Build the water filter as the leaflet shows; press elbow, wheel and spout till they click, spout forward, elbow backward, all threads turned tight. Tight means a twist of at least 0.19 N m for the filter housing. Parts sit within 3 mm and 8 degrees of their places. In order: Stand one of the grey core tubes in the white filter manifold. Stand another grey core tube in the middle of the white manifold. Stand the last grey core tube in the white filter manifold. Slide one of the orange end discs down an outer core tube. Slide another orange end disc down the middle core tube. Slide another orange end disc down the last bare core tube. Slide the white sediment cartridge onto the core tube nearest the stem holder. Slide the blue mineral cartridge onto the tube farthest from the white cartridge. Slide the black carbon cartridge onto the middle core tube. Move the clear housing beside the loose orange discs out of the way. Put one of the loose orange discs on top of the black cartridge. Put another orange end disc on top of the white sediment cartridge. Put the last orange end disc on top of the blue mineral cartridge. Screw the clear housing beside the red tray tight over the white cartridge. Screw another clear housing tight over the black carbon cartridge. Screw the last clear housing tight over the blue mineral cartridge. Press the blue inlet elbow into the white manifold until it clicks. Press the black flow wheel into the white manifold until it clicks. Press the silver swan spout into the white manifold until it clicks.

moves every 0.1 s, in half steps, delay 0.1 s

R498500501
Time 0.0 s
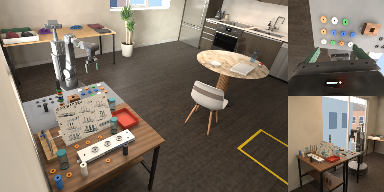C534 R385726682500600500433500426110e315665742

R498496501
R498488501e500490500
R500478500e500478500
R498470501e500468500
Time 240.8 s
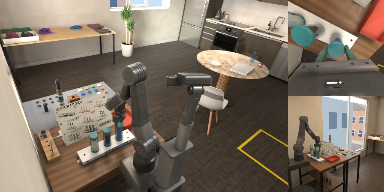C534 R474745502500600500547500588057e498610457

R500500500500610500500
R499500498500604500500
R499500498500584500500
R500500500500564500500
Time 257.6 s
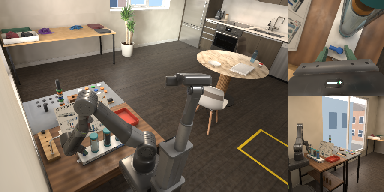C534 R416774464524590537588496453058e442640430

R502482499
R502462499
R503428501
R501398502500498500500
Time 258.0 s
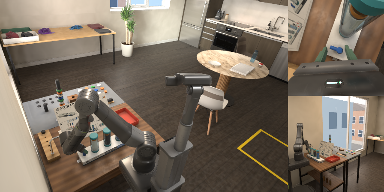C534 R416770464524590537588496452058e445637430

R483382511502490504500
R460380523504482507500
R433394536503472505500
R415416545501462502500
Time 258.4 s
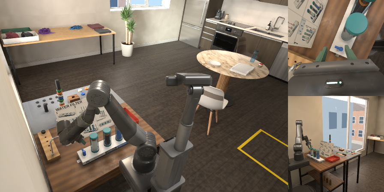C534 R412746466519590539591499459058e460624432

R401444552500456500500
R394464556501452502500
R393482559501452502500
R392492557501452502497
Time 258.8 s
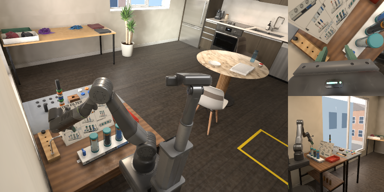C534 R391733477505590543599500489058e460624436

R391500555500450500500
R391502555500450500500
R393504554499450503500
R393504554499450503500
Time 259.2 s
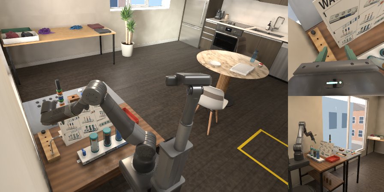C534 R368732489490591541597499525058e450633442

R392510553501450502500
R393522550501452502500
R399540549499454503500
R408558544499456503500
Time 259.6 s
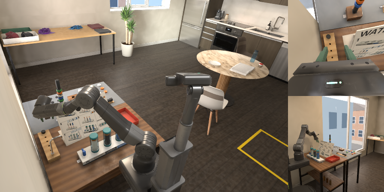C534 R344735500476591535582500558055e438646450

R424584536501464502500
R444602526501474502500
R467600515499484503500
R487586505499492503500
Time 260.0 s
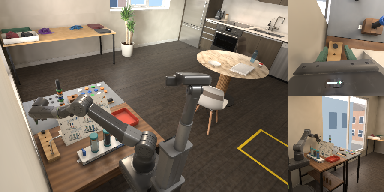C534 R328751508468591527564500577055e426667457

R497560499
R502536499
R503514501
R504506500
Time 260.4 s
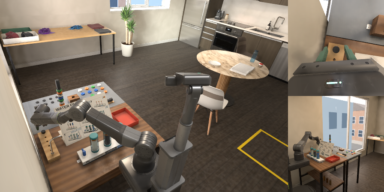C534 R325765509466591525561501579055e423676459

R502502499
hold
hold
hold
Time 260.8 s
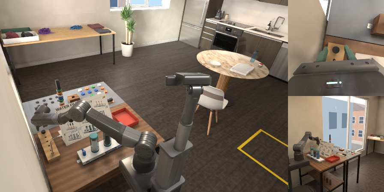C534 R325766509466591525561501579055e423677459

hold
hold
R504496498
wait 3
R504508498
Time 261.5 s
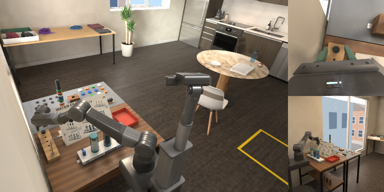C534 R325766509466591525561501579055e423676459

R503522496500500500492
R503536496
R501542497500500500489
R502536499
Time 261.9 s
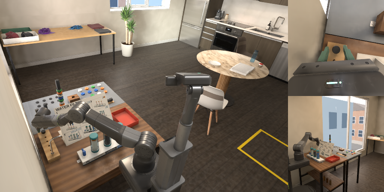C534 R325772508466591525561501579044e422679459

R502522499
R504508500
R504502500
hold
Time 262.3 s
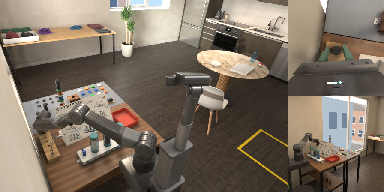C534 R325777508466591525561501579044e421683459

R502498499500500500472
hold
hold
hold
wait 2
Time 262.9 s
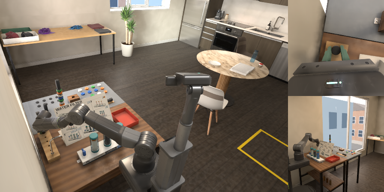C534 R325777508466591525561501579028e421683459

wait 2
R502480499
R502458499
R503422501
R504392500
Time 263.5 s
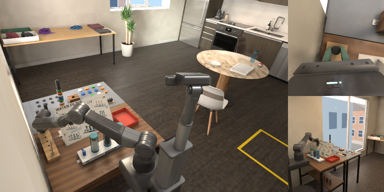C534 R325773508466591525561501579028e421680459

R509372500
R515366499502498499500
R522362500502496499500
R533364499500494500500
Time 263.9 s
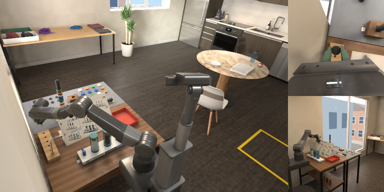C534 R327748508466591525561500580028e427666458

R549370500499494498500
R564378499499492498500
R583394500500490500500
R601414500500486500500
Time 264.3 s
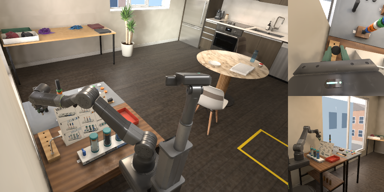C534 R336720508465591524556500583028e439647456

R618440498500484500500
R629464497499484498500
R635484497499482498500
R636494498499482498500
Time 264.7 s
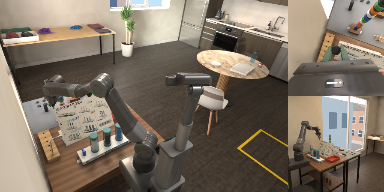C534 R360706508462590520547500588028e460626454

R636496498499482498500
R636496498499482498500
R638496497500482500500
R638496497500482500500
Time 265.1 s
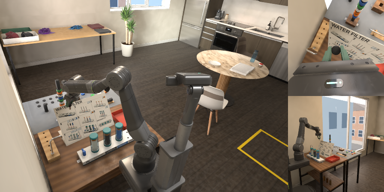C534 R389706508460591514534500594028e482614452

R636496498501482497500
R636498498501482497500
R636498498499482498500
R636496498499482498500
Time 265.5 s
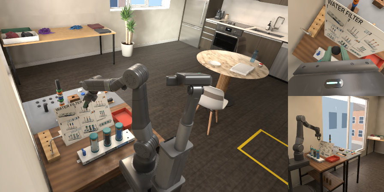C534 R418705507458590509521500598028e502607446

R636496498499482498500
R634498499499480498500
R634504499499480498500
R632514500501482497500
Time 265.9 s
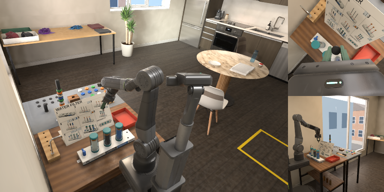C534 R448705507457590503507500600028e518605438

R626536501501484497500
R614562500499484498500
R597590500499486498500
R577610501499490498500
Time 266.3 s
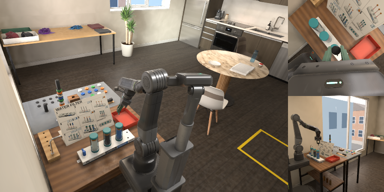C534 R474712506457590498494500600028e522605435

R557624502499492498500
R541630502501494497500
R529632499
R520628499
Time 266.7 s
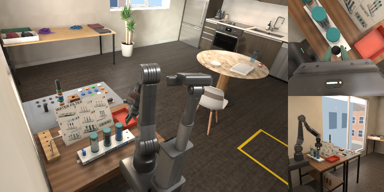C534 R488738506458591494487500599028e515607457

R511610499
R506588499500498500500
R504558498
R501534497
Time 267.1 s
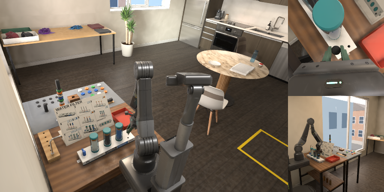C534 R490762506458591494487500599028e509618485

R499514498
R499504498
hold
R499500498
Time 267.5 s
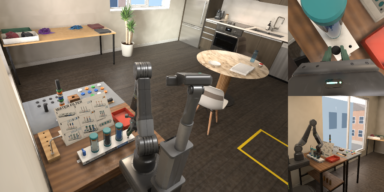C534 R490767506458591494486500599028e508622491

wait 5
R499500498
hold
R499500498
hold
hold
R498502496501500488500
R496502497503500479500
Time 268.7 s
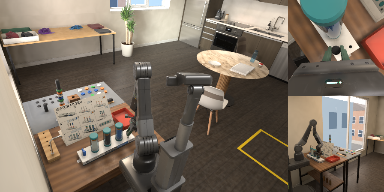C534 R490767506459591494487500599028e508622491

R495500498503500476500
R495500498505500479500
R497500499504500487500
hold
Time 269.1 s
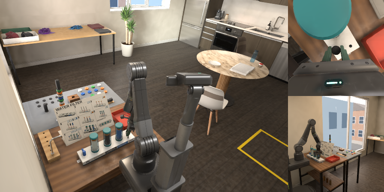C534 R489768506474597496486500599028e500620486

hold
hold
R499500498
hold
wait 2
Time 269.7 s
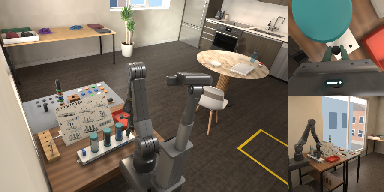C534 R489768506475597497486500599028e499620485

R504498498498500510500
R506498499497500520500
R507496501497500524500
R504496500497500521500
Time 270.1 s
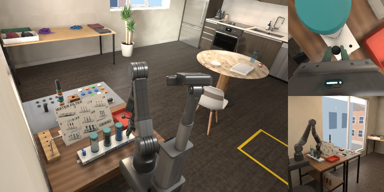C534 R490768506467594495487500599028e503621488

R502498499498500514500
hold
hold
hold
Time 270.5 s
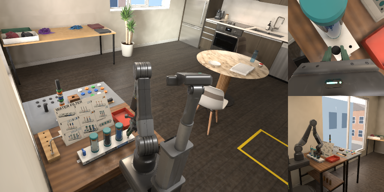C534 R490767506459591494486500599028e508622492

hold
R502502499
R501506497
R499508498
R499508498
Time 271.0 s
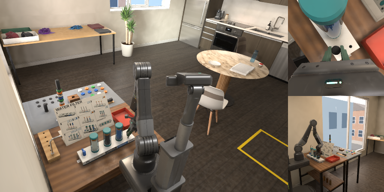C534 R490768506459591494487500599028e508622492

R499510498
R501510497
R500510500
R500510500
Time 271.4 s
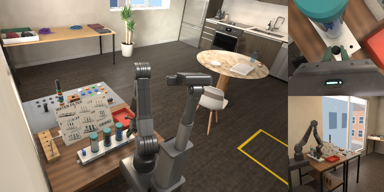C534 R490770506459591494486500599028e507624495

R501510497
R501508497
R500508500
R500510500
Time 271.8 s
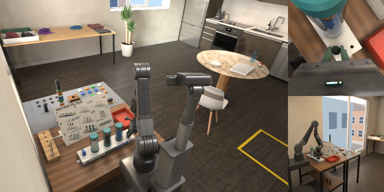C534 R490773506459591494486500599028e507626497

R499510498
R501510497
R501510497
R502510499
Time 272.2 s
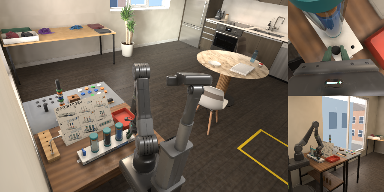C534 R490775506459591494486500599028e507628500

R502512499
R502518499
R500500500
hold
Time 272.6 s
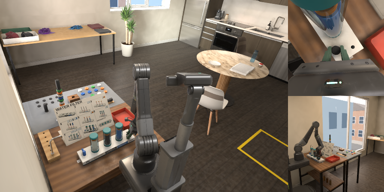C534 R490775506458591494486500599028e507628501

hold
hold
R502500499
hold
R502498499
R502496499
hold
R502494499
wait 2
R502498499
R502500499500500500516
hold
